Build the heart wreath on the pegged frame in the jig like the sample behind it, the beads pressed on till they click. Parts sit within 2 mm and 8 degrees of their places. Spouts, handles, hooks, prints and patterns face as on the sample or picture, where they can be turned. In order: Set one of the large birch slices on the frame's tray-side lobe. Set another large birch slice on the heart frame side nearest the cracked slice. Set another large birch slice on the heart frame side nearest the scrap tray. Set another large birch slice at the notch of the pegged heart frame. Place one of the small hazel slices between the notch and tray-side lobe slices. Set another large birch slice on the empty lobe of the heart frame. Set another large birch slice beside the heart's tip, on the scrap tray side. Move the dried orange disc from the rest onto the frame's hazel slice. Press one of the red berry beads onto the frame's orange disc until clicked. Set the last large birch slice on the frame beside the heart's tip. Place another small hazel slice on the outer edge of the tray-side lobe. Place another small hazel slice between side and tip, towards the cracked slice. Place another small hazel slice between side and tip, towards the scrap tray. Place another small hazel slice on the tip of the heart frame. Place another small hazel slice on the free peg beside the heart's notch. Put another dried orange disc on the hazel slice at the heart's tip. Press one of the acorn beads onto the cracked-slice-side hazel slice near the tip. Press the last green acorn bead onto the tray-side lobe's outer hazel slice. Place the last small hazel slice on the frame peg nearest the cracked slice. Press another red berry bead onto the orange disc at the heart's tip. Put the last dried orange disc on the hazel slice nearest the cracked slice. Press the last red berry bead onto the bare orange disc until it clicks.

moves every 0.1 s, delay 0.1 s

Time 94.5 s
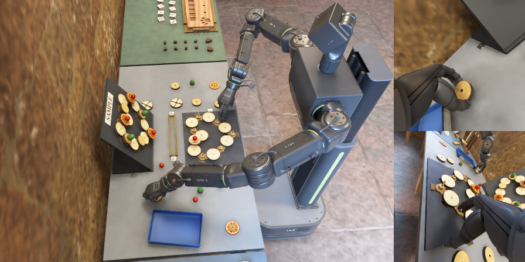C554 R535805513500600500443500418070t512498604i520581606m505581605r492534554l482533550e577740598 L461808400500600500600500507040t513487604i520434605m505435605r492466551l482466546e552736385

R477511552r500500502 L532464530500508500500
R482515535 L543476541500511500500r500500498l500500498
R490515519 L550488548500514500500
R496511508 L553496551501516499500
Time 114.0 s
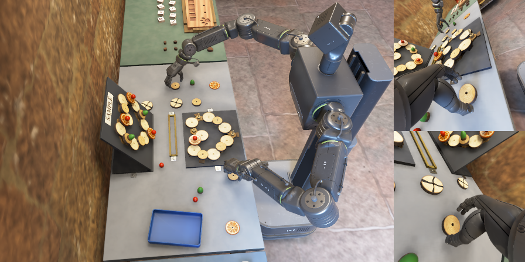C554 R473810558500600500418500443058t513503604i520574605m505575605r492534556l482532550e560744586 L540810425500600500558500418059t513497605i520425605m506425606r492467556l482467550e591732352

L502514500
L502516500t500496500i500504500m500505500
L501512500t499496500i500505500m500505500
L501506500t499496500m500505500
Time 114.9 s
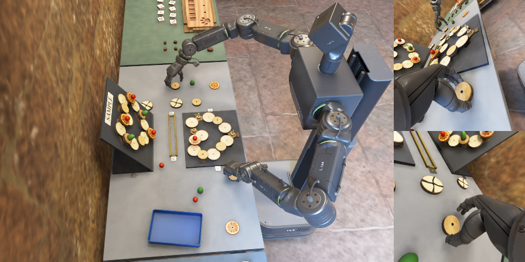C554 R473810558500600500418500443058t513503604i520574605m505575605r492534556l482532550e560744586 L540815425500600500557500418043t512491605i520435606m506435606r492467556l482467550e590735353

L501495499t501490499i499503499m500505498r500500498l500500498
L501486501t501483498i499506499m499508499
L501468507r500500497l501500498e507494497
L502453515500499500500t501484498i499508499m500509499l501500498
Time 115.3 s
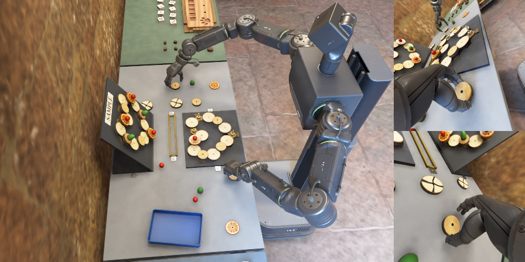C554 R472810558500600500418500443058t513503604i520574605m505575605r492534556l482532550e560744586 L540811426500600500558500418041t513489605i520435605m505435605r492467554l482467548e591733352

L503453532500498500500i499509499m500509498r500500498
L504464548500496500500r500500498l500500498
L504480562500495500500r500500498l500500498
L503491569500493500500
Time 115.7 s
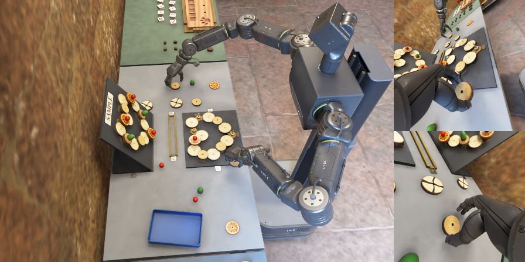C554 R473810558500600500418500443058t513503604i520574605m505575605r492534556l482532550e560744586 L541799439500600500560500420041t513489605i520436606m505436606r492467551l482467546e584732355

L504497572500492500500i500508499r500500498l500499498e435517544
L505499572501491500500e436518554
L505500572501492500500
L505502569501494501500t500483497r500499498l500499498
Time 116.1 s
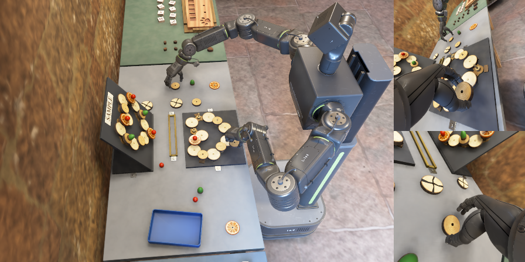C554 R472811558500600500418500443058t513503604i520574605m505575605r492534556l482532550e560744586 L541798462501600499567499426040t513489605i520436606m505436606r492467550l482466544e563738372

L504506555501496501500
L503509537501497501500
L502508518
Lt501484498r499499499
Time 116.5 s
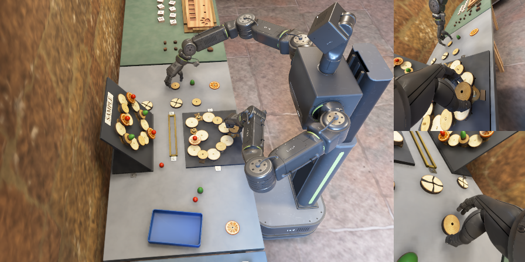C554 R472811558500600500418500443058t513503604i520574605m505575605r492534556l482532550e560744586 L542801478500600499570500429040t512489605i521436606m505436606r492466548l482465543e553744386

hold
hold
hold
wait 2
L501499498
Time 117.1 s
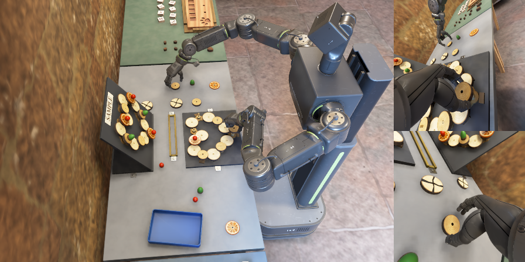C554 R472811558500600500418500443058t513503604i520574605m505575605r492534556l482532550e560744586 L542801478500600500571500429040t512489605i521436606m505436606r491465547l482465543e553744387

hold
L501500498
hold
hold
hold
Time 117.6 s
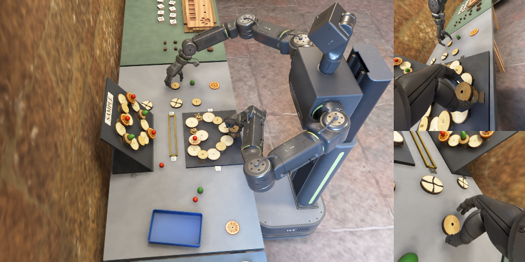C554 R472811558500600500418500443058t513503604i520574605m505575605r492534556l482532550e560744586 L542801478500600500570500429040t512489605i521436606m505436606r491465547l482465543e553744386

L501499499t502483497i498508498r500499500
hold
hold
L501500500
L501501501
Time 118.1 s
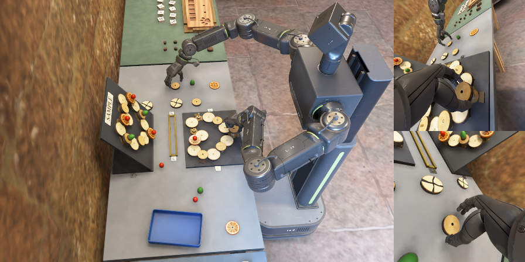C554 R472811558500600500418500443058t513503604i520574605m505575605r492534556l482532550e560744586 L542801478500600500571500429040t513489604i519436605m505436606r491464547l482465543e553744386

L500503501
L500504500
L500506500
L501506499
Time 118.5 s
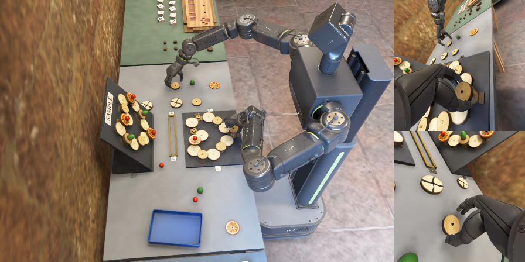C554 R472811558500600500418500443058t513503604i520574605m505575605r492534556l482532550e560744586 L542802478500600500570500429040t513489604i519436605m505436606r491464547l482465543e553745387

L501507499
L501506499
L501507499
L502507499t500484498i500508499
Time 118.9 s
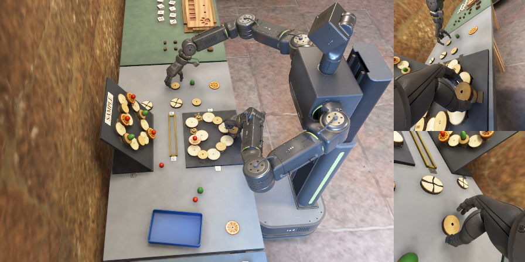C554 R473811558500600500418500443058t513503604i520574605m505575605r492534556l482532550e560744586 L542804478500600500571500429040t513489604i519436605m505436606r491464547l482465543e553747387

L502507499
L501506499e500501501
L501506499
L501506499
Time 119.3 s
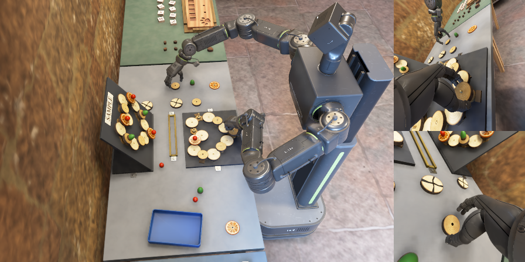C554 R472811558500600500418500443058t513503604i520574605m505575605r492534556l482532550e560744586 L542807478500600500571500429040t512489604i520436605m505436606r491464547l482465543e554748387

L501506499
hold
hold
hold
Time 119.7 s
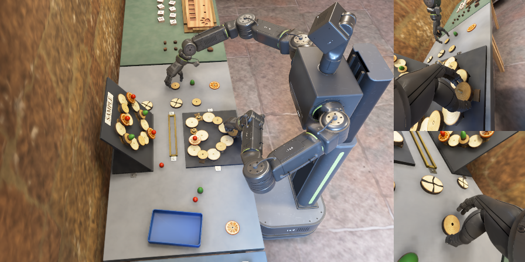C554 R473811558500600500418500443058t513503604i520574605m505575605r492534556l482532550e560744586 L542809478500600500571500429040t512489604i520436605m505436606r491464547l482465543e554749387

hold
R501506499t500505500i500495500m500495500 Lt501492500i499504500m500504499
R501512499 Lt501500500i500500501m500501500
R502514499t500505500i500495500m500495500 Lt500501500i500499500m500499500
R502511499t500505500i500495500m500495500 Lt500501500i500498500m500498500
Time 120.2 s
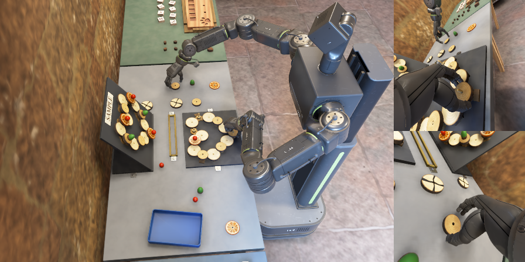C554 R472813558500600500418500443051t513507604i520570605m505571605r492534556l482532550e560745585 L542809478500600500571500429043t512491605i520435606m505435606r491464547l482465543e554749387

R502506499t500505500i500495500m500495500 Lt499502500i500498499m500497500
R501502499500500500500i500495500m500495500 L501498500t500502500i500497500m500497500
Rt500504500i500495500m500495500 L501492500t500506500i500492500m500492500r500500501l500500502
Rt500501500i500499500m500499500 L501486498t500503500r500502505l500501502
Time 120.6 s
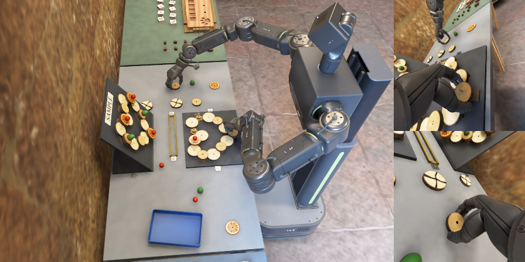C554 R473815558500600500418500443043t513510605i520566605m505566605r492534556l482532550e560746584 L542808478500600500571500429048t512493605i520433605m505432606r491464547l482465543e554749387

Rt500507499i499498499m500498499r500500499 L500482487l501502505
Rt501514498i499496499m500495498r500500497l500500498 L499482473500499500500r500501503l500501503
R502494499t501517498i499493499m500493498 L498487454500498500500r500500502e525480457
R502485497t501515498l501500498 L498492439500497500500r500500502l500500501e538479446
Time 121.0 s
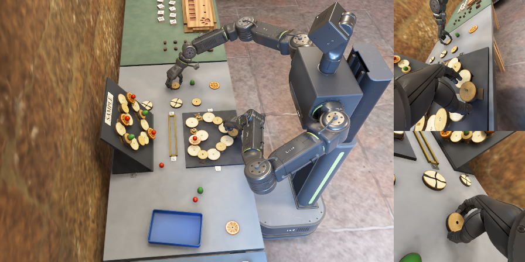C554 R473815558500600500418500443041t513512604i520565605m505566605r492534554l482533549e560746584 L542803473500600500571500429057t512495605i520426606m505426606r491466552l482467547e557744380

R505469489t501515498i499491499m500491498r500500498l501500498 L497497430500496499500r500501502l500500501
R508457477r500500498e505477509 L498498426500494499500t501500500r500500502
R514461460r500500498l500500498e502476507 L498499426500493500500r500500502l500500501
R519474446 L497499425500493500500l501500501
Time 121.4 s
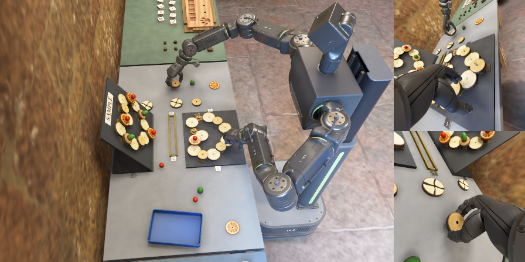C554 R474806554500600500418500443040t513512604i520564605m505565605r492533552l483533547e561740587 L540802451500600500574500433057t512495605i520426606m505426606r491467554l481467548e575738361

R522488436t500516497i500493499r500500498l500500498 L497500426500493500500l501500501
R523495432 L496500425500492500500l501500501
R523498431 L496500426499492500500l500500501
R524499431r500501498l500501499 L497500426499492500500
